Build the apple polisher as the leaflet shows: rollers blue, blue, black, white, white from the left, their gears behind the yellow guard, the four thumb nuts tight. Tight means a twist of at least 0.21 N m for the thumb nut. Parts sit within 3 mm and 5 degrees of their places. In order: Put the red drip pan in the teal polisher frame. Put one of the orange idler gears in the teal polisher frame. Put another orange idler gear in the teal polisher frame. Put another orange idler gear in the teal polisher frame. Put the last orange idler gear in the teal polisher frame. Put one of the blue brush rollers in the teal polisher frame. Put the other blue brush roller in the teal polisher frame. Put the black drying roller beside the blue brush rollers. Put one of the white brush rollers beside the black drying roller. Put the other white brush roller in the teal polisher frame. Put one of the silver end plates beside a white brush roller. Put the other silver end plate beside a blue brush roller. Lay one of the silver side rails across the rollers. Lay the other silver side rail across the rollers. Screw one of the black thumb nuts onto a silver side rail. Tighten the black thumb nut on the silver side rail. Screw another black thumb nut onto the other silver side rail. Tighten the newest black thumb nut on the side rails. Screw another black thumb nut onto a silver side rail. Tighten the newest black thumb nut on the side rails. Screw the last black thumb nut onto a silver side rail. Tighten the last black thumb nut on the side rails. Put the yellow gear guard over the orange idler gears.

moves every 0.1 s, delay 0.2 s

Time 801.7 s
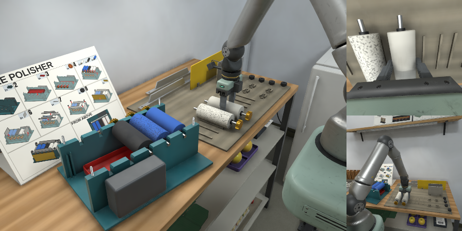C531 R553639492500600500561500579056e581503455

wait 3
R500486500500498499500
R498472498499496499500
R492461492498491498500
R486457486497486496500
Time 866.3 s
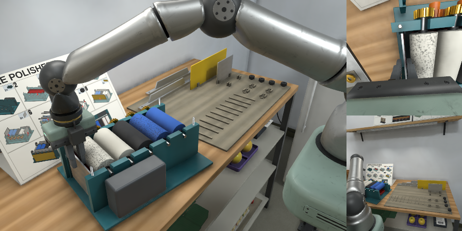C531 R442621392500600500576500565013e526531405

R500487500
R502475502
R509470514500503500500
R518471527500506500523
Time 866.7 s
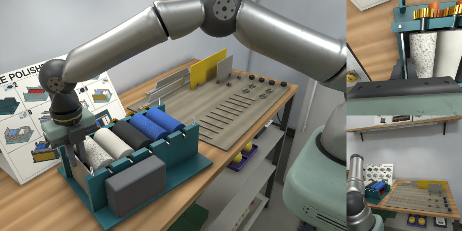C531 R442617392500600500576500565013e527528405

R524476538500508500500
R528482542500510500500
R529486544500512500500
R530488545500513500500
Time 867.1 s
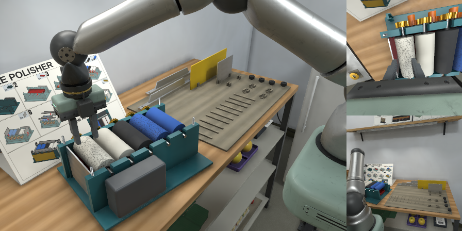C531 R450606405500600500582500558036e537515413

R529490545500512499500
R529492545500512499500
R529496544500510500500e522487519
R527501541500508500500
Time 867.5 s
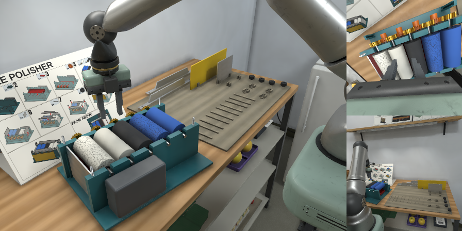C531 R463601425500600500591500542036e547505420

R520508531500506500500
R512513518500504499500
R505510508
R501504503
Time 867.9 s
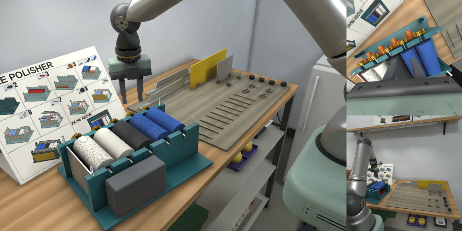C531 R473602440500600500595500531036e553503427

hold
hold
R500500500 B500499500
B500490500
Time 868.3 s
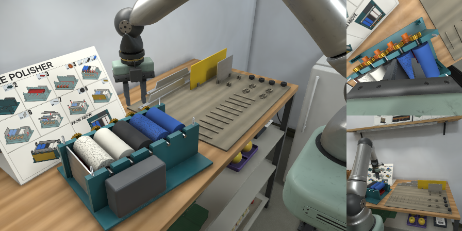C531 R474604442500600500595500530036e553503427

B500475500
B500461500
B500455500
B500459500
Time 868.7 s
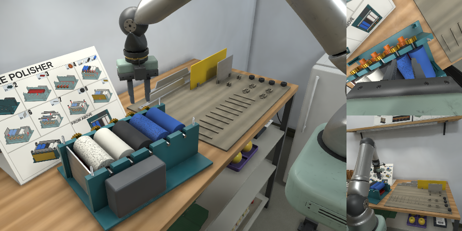C531 R480604449501600500595499530036e558503434

B500471500
B500488500
hold
R499500498500500500500
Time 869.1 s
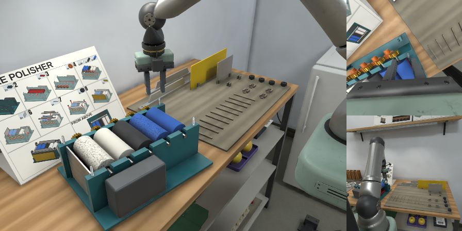C531 R488604460500600500595500530036e567503445

hold
hold
hold
R506493509500501500500
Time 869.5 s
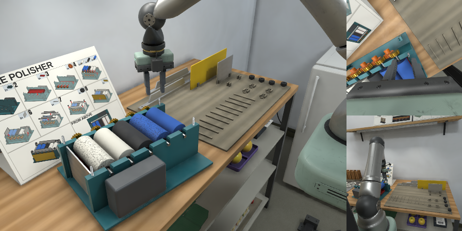C531 R487604459500600500595500530036e566503444

R513487520500503500500
R521487532500505500500
R526491539500507500500
R529494544500508500500
